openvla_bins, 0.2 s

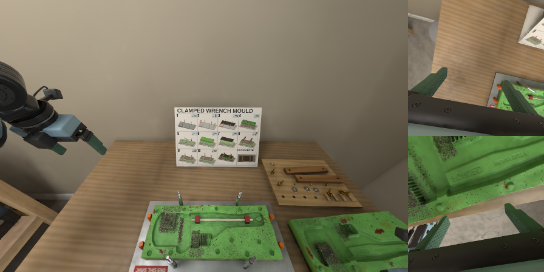R 481 400 359, 0 77 64, 100 1 0, 110. L -355 41 393, 0 61 79, 100 0 0, 110. Base. Head 0 40. Camera 580, 0 -77 -64

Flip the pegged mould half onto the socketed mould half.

127 135 140 128 128 128 255 128 128 128 128 128 128 255 128 128 128 128 128
